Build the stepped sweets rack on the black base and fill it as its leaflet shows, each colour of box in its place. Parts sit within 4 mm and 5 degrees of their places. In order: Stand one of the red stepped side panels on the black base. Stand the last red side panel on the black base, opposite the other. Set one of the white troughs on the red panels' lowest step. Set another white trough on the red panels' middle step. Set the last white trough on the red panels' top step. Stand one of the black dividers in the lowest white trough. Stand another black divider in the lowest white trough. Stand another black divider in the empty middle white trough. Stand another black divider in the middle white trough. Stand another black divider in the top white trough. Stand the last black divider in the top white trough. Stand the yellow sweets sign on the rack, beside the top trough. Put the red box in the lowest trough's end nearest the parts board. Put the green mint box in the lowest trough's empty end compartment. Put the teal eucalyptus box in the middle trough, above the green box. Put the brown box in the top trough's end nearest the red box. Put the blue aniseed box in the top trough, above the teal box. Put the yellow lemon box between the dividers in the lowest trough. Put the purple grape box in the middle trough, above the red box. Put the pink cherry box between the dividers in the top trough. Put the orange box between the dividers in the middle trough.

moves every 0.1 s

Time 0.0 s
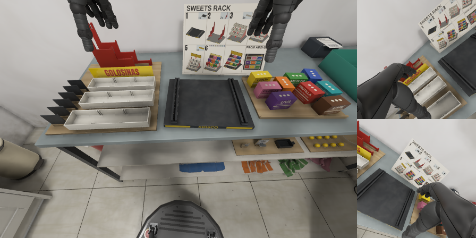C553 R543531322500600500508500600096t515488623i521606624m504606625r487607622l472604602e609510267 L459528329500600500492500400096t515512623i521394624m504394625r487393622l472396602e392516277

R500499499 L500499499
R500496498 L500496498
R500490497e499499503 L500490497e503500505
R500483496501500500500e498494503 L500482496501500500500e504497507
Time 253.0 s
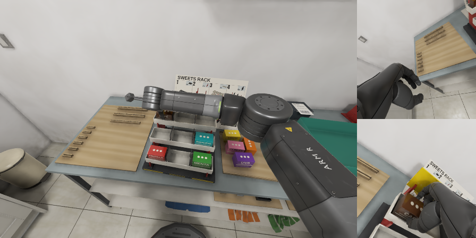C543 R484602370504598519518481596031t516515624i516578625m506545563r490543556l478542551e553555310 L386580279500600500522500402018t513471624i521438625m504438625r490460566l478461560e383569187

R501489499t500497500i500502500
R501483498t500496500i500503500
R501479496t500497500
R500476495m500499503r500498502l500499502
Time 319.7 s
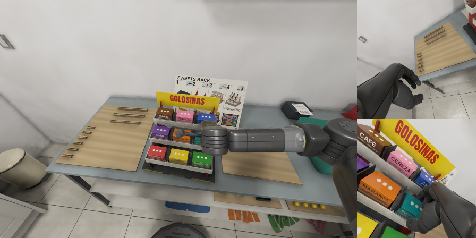C543 R528615341504598520518480596036t515512624i515582625m506543574r490540566l479539559e601564298 L386580279500600500522500402018t513471624i521438625m504438625r490460566l478461560e383569187

R501500501
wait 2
Rt500505500i500495500
hold
Ri500495500
Rt500504500i500501500
Ri501496500
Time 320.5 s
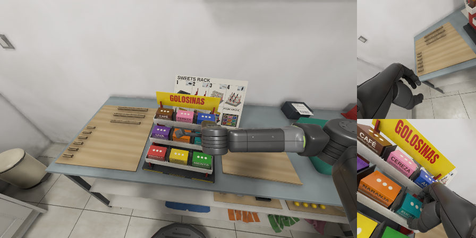C543 R528615341504598520518480596030t515516625i514579625m506543574r490540566l479539559e601564298 L386580279500600500522500402018t513471624i521438625m504438625r490460566l478461560e383569187

Rt501512498i502486498m500500497r500500498l500501498
Rt502520496i503478496r500500497l500500497
Rt502522495i503477495m500500497r500500497l501500497
R501497501t502524494i503476494m500500497r500500497l501501497
R501493500i502476494m500500497r500500497l501501498
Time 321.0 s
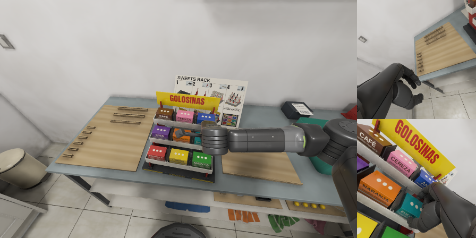C543 R528614341504598520518480596027t515518624i516576625m506544571r490540563l479539556e601564298 L386580279500600500522500402018t513471624i521438625m504438625r490460566l478461560e383569187

R501489501t502523495m500500497r500500497l500500498e500491501
R501489501m500500497r500500497l500500498
R501491501
R501495500m500500497r500501497l500501498
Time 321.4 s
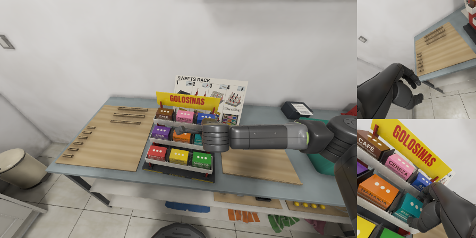C543 R528611341504598520518480596027t515518624i515576625m506544567r490540559l479540553e601562298 L386581279500600500522500402018t513471624i521438625m504438625r490460566l478461560e383569187

hold
Rm500500497
Rm500501498r499501499l500501499
R501501501
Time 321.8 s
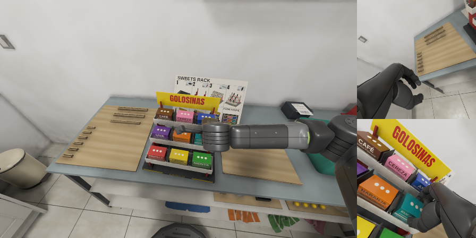C543 R528610341504598520518480596027t515518624i515576625m506544563r490542557l478541551e601562298 L386581279500600500522500402018t513471624i521438625m504438625r490460566l478461560e383569187

R502506503500499501500
R503511505r500501499
R503512505500499501500
R502508503
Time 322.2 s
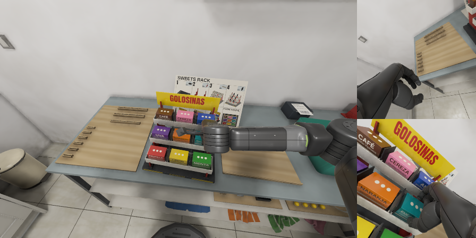C543 R529614342503598520517480597027t515518624i515576625m506545563r490542556l478542551e602564297 L386581279500600500522500402018t513471624i521438625m504438625r490460566l478461560e383569187

R501504501
R501501501
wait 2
R501502501t501512498i501488498
Rt499500500i500499500
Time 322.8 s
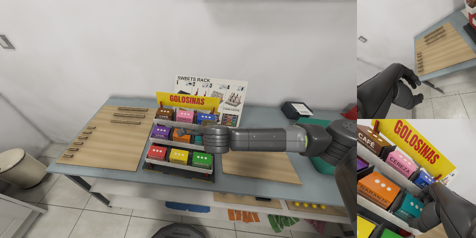C543 R529615342502598520517480596028t515518624i515576625m506545563r490542556l478542551e602564297 L386581279500600500522500402018t513471624i521438625m504438625r490460566l478461560e383569187

R501501500t500499500i500501500
R501499500t500498500i500501500
R501495500t500498500i500501500
R501490500t500497500i500502500
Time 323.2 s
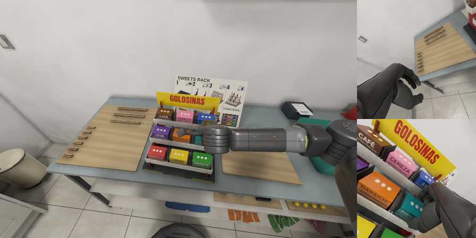C543 R529615342503598520517480597031t515515624i515579625m506545563r490542556l478542551e602564297 L386581279500600500522500402018t513471624i521438625m504438625r490460566l478461560e383569187

R501483499t500496500i500504500m500499504r500500503l500499501
R501479497t500497500m500500506r500499504l500498505e501487501
R500476495i500501500m500500506r500497504l500499504e499483502
R499475494m500500506r500499505l500499503
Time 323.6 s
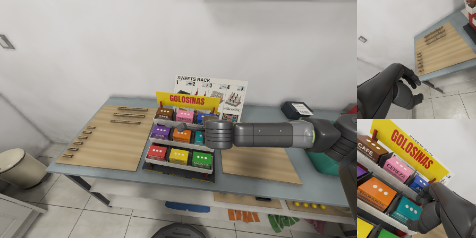C543 R529607341502598520517480596036t515512624i515582625m506544569r490541560l478540555e602559297 L386580279500600500522500402018t513471624i521438625m504438625r490460566l478461560e383569187

R500474499m500499505r500499505l500500502
R502474507
R505475522t500501500m500500502l501500502
R507478534500501500500r500500502
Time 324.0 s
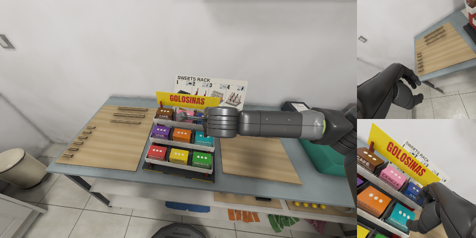C543 R529596343503598520517480596036t515512624i515582625m506543574r490540565l478540557e602554297 L386580279500600500522500402018t513471624i521438625m504438625r490460566l478461560e383569187

R508482541500501499500r500500501l500500502
R508485541501501499500l500500502e495491503
R507495532e494494503
R505504520
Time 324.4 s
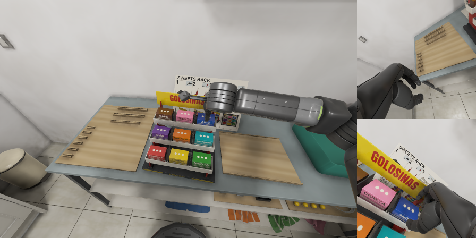C543 R531591358504598520518479596035t515512624i515582625m506544574r490540566l478540559e601551298 L386580279500600500522500402018t513471624i521438625m504438625r490460566l478461560e383569187

R503506509
hold
hold
hold
hold
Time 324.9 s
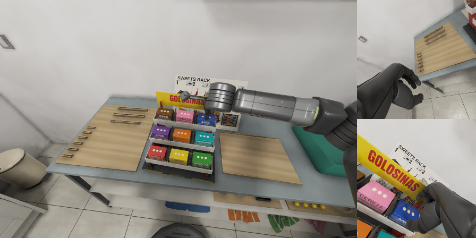C543 R532593360504598521518479596035t515512624i515582625m506544574r490540566l478540559e601552298 L386581279500600500522500402018t513471624i521438625m504438625r490460566l478461560e383569187

R500508501t500499500
R500516501499501500500
R500522501
R501521501
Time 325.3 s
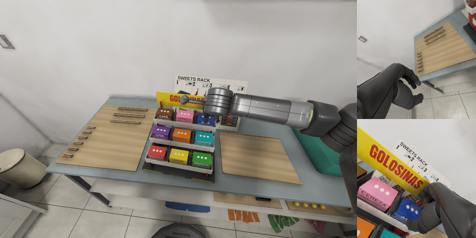C543 R531598360504598520518479596036t515512624i515582625m506544574r490540566l478540559e600555299 L386581279500600500522500402018t513471624i521438625m504438625r490460566l478461560e383569187

R502517500
R502510501
hold
hold
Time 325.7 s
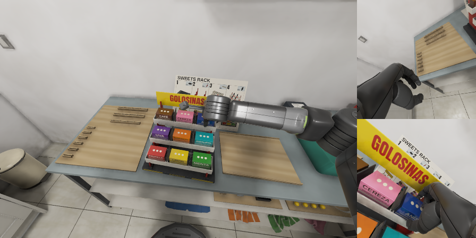C543 R532603360504598520519480596036t515512624i515582625m506544574r490540566l478540559e600558299 L386581279500600500522500402018t513471624i521438625m504438625r490460566l478461560e383569187

hold
Rt500503500i500497500
Rt500505500i500495500
Ri500495500
R501500500t500504500i501500500
Rt500499500i500501500
Rt501507499i501491499m500500499r500500499l501500499
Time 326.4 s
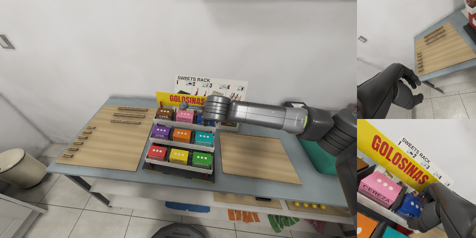C543 R531603360504598520518479596031t515516624i515579625m506544574r490540566l478540559e600558299 L386581279500600500522500402018t513471624i521438625m504438625r490460566l478461560e383569187

Rt501516497i502481497m500500497r500500497l501500497
Rt502523495i503476495
R501499501m500500497r500500497
R501495501t501524495i502476494m500500497r500500497l500500498
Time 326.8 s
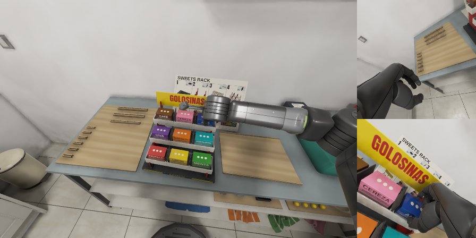C543 R531603360504598520519480596027t515518624i516576625m506544571r490540563l479540557e600558299 L386581279500600500522500402018t513471624i521438625m504438625r490460566l478461560e383569187

R501490501m500500497l500500498
R501488500m500500497r500500497l501501498
R501490500t502524495i503477495m500500497r500500497l501501498
R501494500
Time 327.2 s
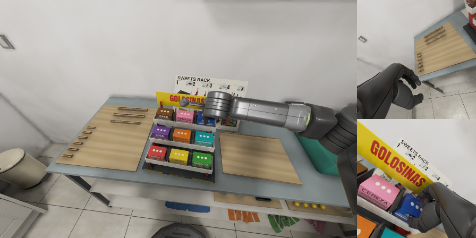C543 R531599360504598520518479596027t515517624i515575625m507544567r490540560l479540554e600556299 L386581279500600500522500402018t513471624i521438625m504438625r490460566l478461560e383569187

Rm500500497r500501498l500500498
hold
R501499501
Rm500501498r499501499l500501499
R502498501499500501500
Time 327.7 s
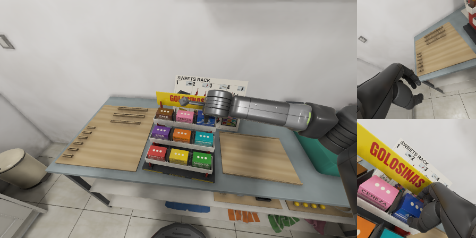C543 R531598360504598520519479596027t515517624i515575625m507544564r490541558l479541552e600556299 L386581279500600500522500402018t513471624i521438625m504438625r490460566l478461560e383569187

R502497503497500502500
R503496504497501502500r500501499
hold
hold
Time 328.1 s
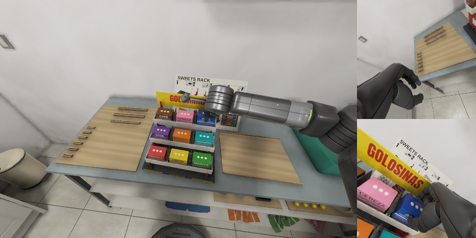C543 R532597361502598517520483597028t515517624i515575625m507545563r490542557l478542551e600555299 L386581279500600500522500402018t513471624i521438625m504438625r490460566l478461560e383569187

hold
hold
hold
R502500500
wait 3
R501506500499500501500e500500500
